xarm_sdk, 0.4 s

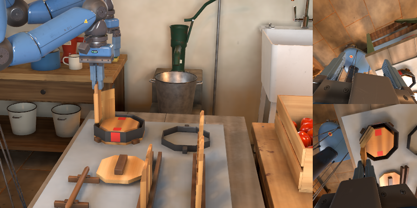R 384 -151 179, 0 -1 -100, 83 -56 1, 8. L 545 157 203, 0 0 -100, 34 -94 0, 94. Base. Camera -122 -1425 603, 46 82 -34, 88 -48 1
right.set_servo_cartesian([384.1, -151.2, 179.4, 179.7, 0.2, 55.6])
right.set_gripper_position(71)
left.set_servo_cartesian([544.7, 157.2, 202.6, -179.9, 0.2, 20.0])
left.set_gripper_position(850)
base.move(0.0, 0.0, 0.0)

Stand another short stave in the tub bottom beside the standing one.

right.set_servo_cartesian([384.1, -141.7, 179.4, 179.9, -0.1, 55.5])
right.set_gripper_position(0)
left.set_servo_cartesian([544.7, 156.9, 202.6, -179.9, 0.2, 20.0])
